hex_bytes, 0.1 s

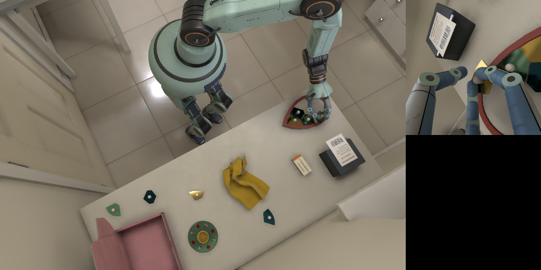R 497 1102 379, 30 61 -73, -25 79 56, 15, tips 0 -19 147, 13 5 146, -12 5 145. Base. Camera 1933, 0 97 26, 100 0 0

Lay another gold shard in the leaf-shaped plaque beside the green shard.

7E08377FE800800800FF4800800800800800800800800800800800800
